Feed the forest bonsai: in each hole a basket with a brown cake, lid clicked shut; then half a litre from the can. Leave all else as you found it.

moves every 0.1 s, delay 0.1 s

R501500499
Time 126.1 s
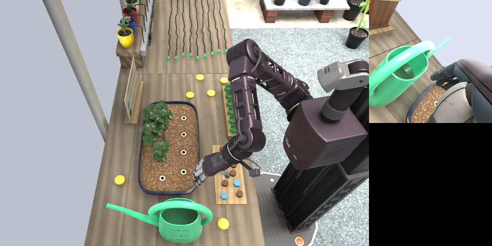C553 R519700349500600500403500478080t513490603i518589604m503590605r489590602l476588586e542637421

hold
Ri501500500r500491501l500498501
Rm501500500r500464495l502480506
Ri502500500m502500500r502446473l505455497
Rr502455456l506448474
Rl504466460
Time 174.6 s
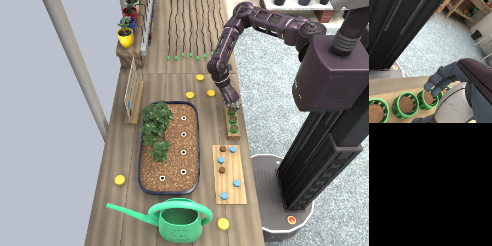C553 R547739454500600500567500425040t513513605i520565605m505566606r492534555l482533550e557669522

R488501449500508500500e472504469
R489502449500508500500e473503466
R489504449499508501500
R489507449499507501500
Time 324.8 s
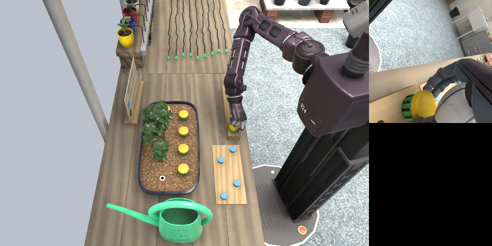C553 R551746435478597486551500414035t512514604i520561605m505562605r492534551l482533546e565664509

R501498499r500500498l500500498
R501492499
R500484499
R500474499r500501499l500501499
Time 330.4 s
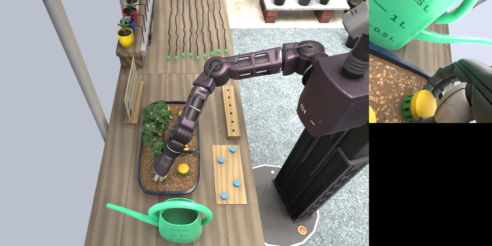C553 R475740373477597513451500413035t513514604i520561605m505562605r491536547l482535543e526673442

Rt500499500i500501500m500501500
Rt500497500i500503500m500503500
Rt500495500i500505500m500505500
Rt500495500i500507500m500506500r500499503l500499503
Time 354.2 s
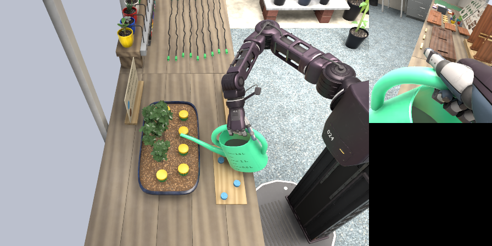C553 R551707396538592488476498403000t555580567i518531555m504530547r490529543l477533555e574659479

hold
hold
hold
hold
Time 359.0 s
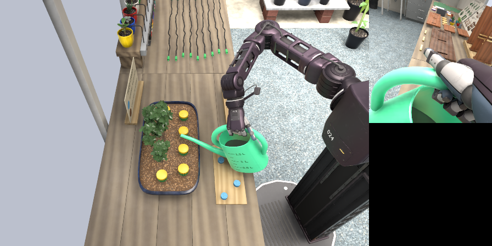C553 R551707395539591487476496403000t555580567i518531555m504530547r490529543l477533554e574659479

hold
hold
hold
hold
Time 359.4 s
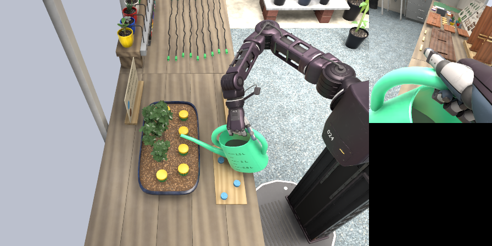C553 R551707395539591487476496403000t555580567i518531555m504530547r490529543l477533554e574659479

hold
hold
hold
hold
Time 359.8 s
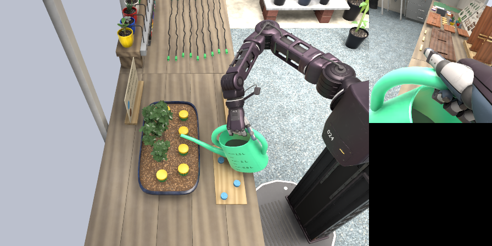C553 R551707395539591487476496403000t555580567i518531555m504530547r490529543l477533554e574659479

hold
hold
hold
hold
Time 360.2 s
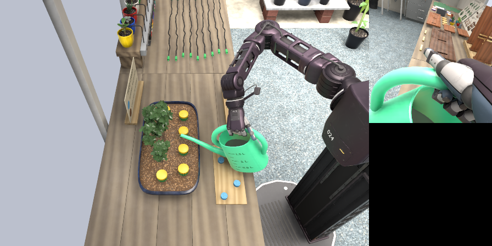C553 R551707395539591487476496403000t555580567i518531555m504530547r490529543l477533554e574659479

hold
hold
hold
hold
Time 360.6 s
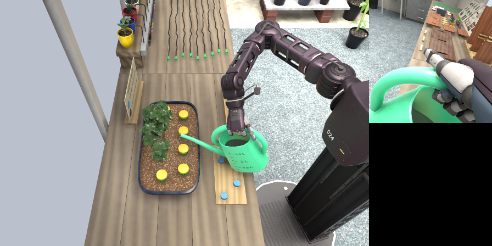C553 R551707395539591487476496403000t555580567i518531555m504530547r490529543l477533554e574659479

hold
R500496499500500499500
hold
hold
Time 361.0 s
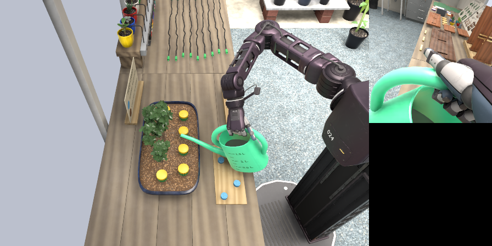C553 R551707395540591486476496403000t555580567i518531555m504530547r490529543l477533554e574659478

hold
hold
hold
hold
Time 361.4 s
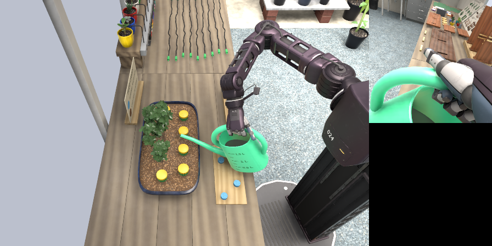C553 R551707395540591486476496403000t555580567i518531555m504530547r490529543l477533554e574659478

hold
hold
hold
hold
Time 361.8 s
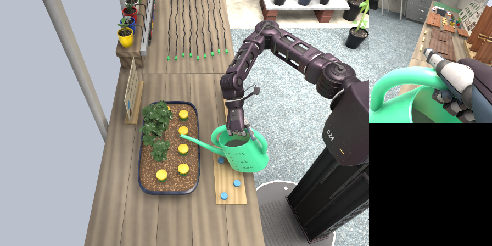C553 R551707395540591486476496403000t555580567i518531555m504530547r490529543l477533554e574659478

hold
hold
hold
hold
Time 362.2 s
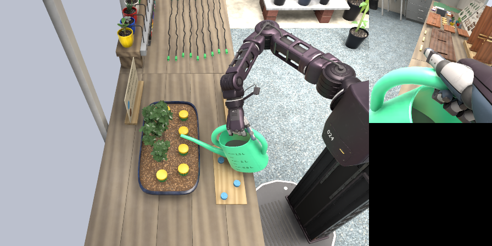C553 R551707395540591486476496403000t555580567i518531555m504530547r490529543l477533554e574659478

hold
hold
hold
hold
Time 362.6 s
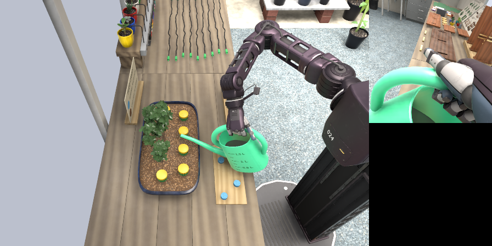C553 R551707395540591486476496403000t555580567i518531555m504530547r490529543l477533554e574659478

hold
R501497500499500499500
hold
hold
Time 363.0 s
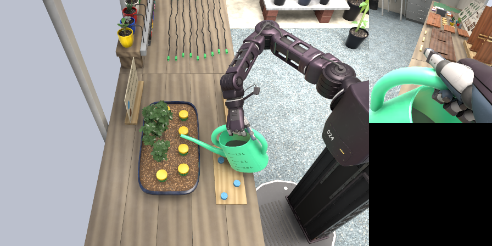C553 R551707396540590486476495403000t555580567i518531555m504530547r490529543l477533554e574659479

hold
hold
hold
R501496499
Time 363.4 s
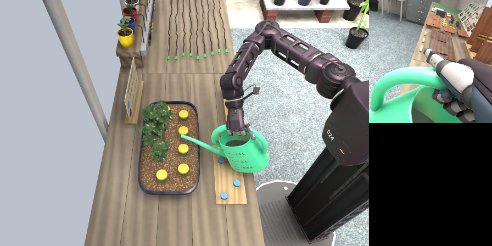C553 R551707396541590485476495403000t555580567i518531555m504530547r490529543l477533554e574659479

hold
hold
hold
hold
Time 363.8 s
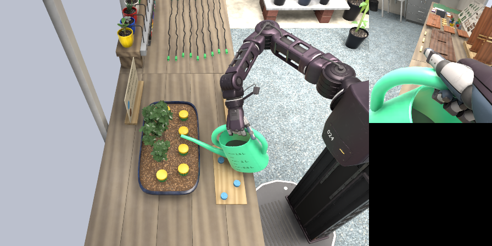C553 R551707396541590486476495403000t555580567i518531555m504530547r490529543l477533554e574659479

hold
hold
hold
hold
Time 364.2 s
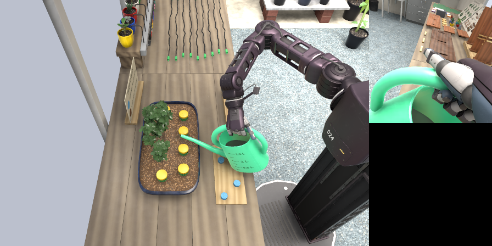C553 R551707396541590486476495403000t555580567i518531555m504530547r490529543l477533554e574659479

hold
hold
hold
hold
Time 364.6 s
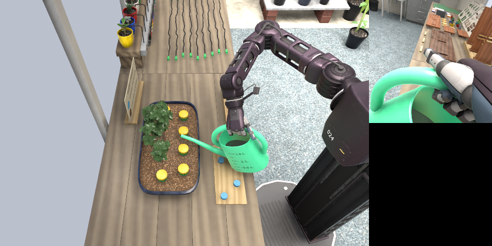C553 R551707396541590486476495403000t555580567i518531555m504530547r490529543l477533554e574659479

hold
hold
hold
hold
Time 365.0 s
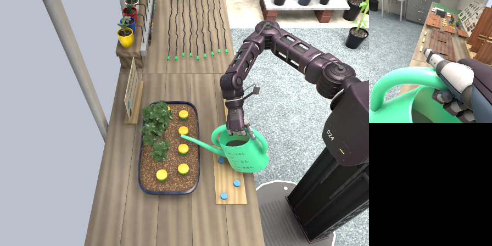C553 R551707396541590486476495403000t555580567i518531555m504530547r490529543l477533554e574659479

R500497499
hold
hold
hold
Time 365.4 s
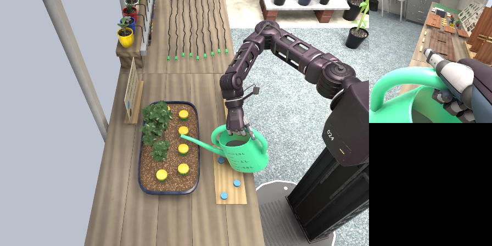C553 R551707396541590486476495403000t555580567i518531555m504530547r490529543l477533554e574659479

hold
hold
R501496499500500499500
hold
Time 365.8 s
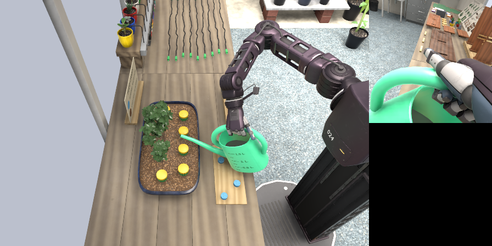C553 R551707396541590485476495403000t555580567i518531555m504530547r490529543l477533554e574659478

hold
hold
hold
hold
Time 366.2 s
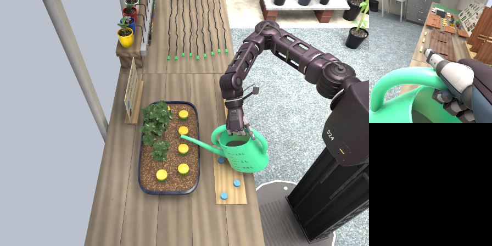C553 R551707395541590485476495403000t555580567i518531555m504530547r490529543l477533554e574659478

hold
hold
hold
hold
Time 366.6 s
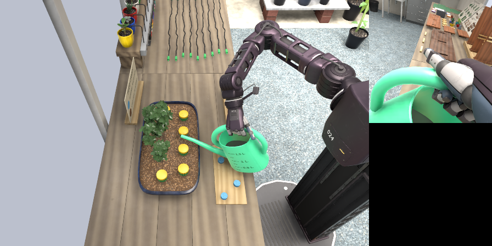C553 R551707395541590485476495403000t555580567i518531555m504530547r490529543l477533554e574659478

hold
hold
hold
hold
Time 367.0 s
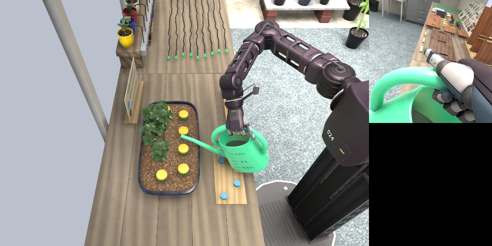C553 R551707395541590485476495403000t555580567i518531555m504530547r490529543l477533554e574659478

hold
hold
hold
hold
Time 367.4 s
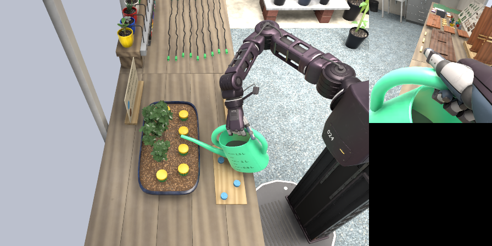C553 R551707395541590485476495403000t555580567i518531555m504530547r490529543l477533554e574659478

R501497499
hold
hold
hold
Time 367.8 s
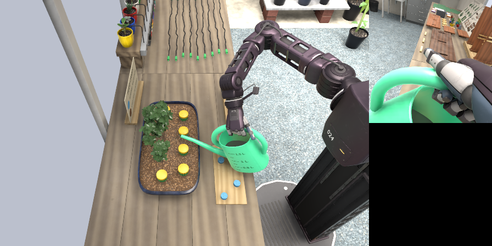C553 R551707395541590485476495403000t555580567i518531555m504530547r490529543l477533554e574659478

hold
hold
hold
hold
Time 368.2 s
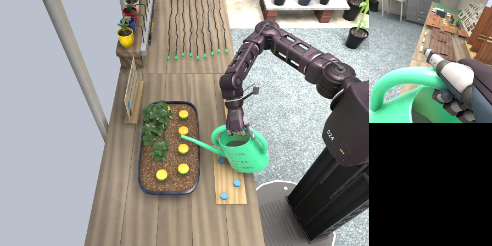C553 R551707395541590485476495403000t555580567i518531555m504530547r490529543l477533554e574659478

hold
hold
hold
hold
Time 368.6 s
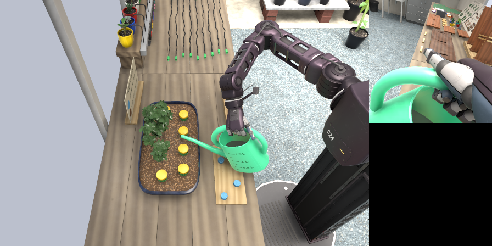C553 R551707395541590485476495403000t555580567i518531555m504530547r490529543l477533554e574659478

hold
hold
R501497499500500499500
hold
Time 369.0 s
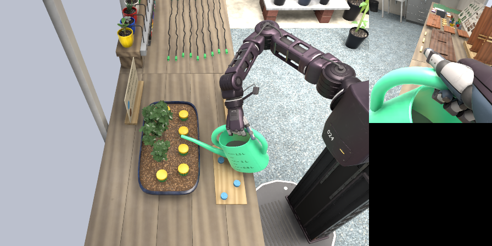C553 R551707395541590485476495403000t555580567i518531555m504530547r490529543l477533554e574659478

hold
hold
hold
hold
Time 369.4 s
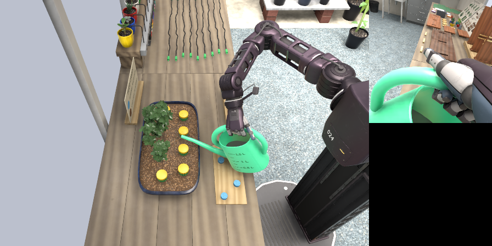C553 R551707395542590485476495403000t555580567i518531555m504530547r490529543l477533554e574659478

hold
hold
R501497499499501499500
hold
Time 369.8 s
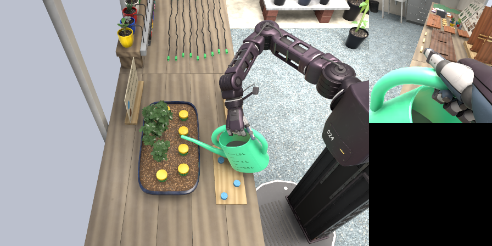C553 R551707395542590485476495403000t555580567i518531555m504530547r490529543l477533554e574659478

hold
Rl500500497
hold
hold
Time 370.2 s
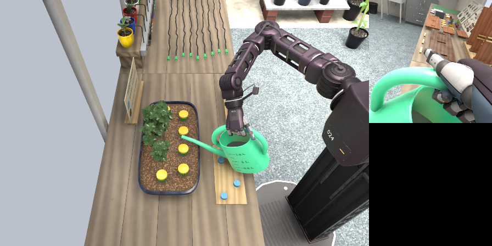C553 R551707395542589484475495403000t555580567i518531555m504530547r490529543l477533554e574660479

hold
hold
hold
hold
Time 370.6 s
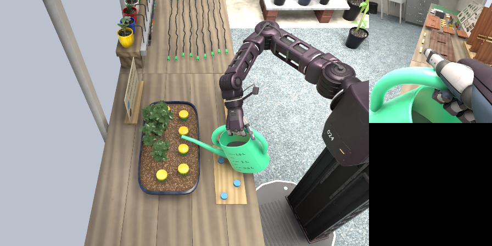C553 R551707395542589484475495403000t555580567i518531555m504530547r490529543l477533554e574660479

hold
hold
hold
hold
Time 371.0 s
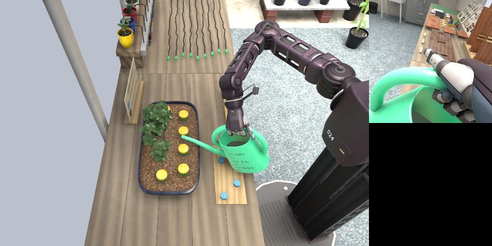C553 R551707395542589484475495403000t555580567i518531555m504530547r490529543l477533554e574660479

hold
hold
hold
hold
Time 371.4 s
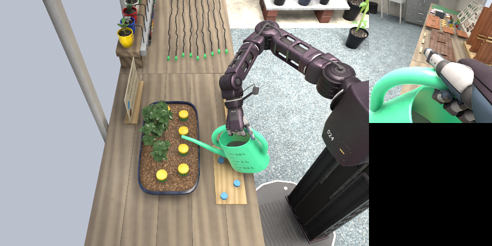C553 R551707395542589484475495403000t555580567i518531555m504530547r490529543l477533554e574660479

hold
hold
hold
hold
